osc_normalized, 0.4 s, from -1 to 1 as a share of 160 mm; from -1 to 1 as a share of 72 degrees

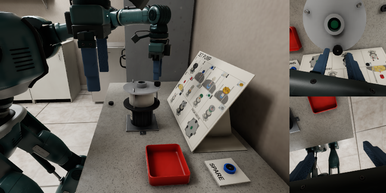R 390 -265 303, 0 1 -100, 0 -100 -1, 110. L 550 34 210, 0 0 -100, 32 95 0, 37. Base. Camera 458 -615 404, 6 92 -40, 100 -7 0

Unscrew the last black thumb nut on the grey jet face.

[0.000, 0.000, 0.000, 0.000, 0.000, 0.000, -1.00, 0.004, -0.009, -0.025, 0.000, 0.002, -0.075, 0.32, 0.000, 0.000, 0.000]
